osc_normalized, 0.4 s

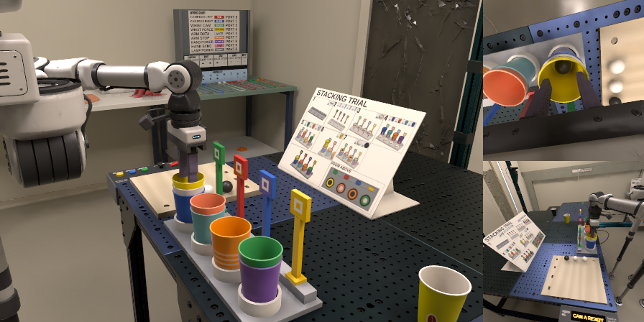R 526 117 146, 1 0 -100, -2 100 0, 39. Base. Camera 214 -676 492, 47 81 -35, 87 -49 1

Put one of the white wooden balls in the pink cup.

[0.059, 0.162, 0.259, 0.004, 0.005, -0.007, 0.28, 0.000, 0.000, 0.000]
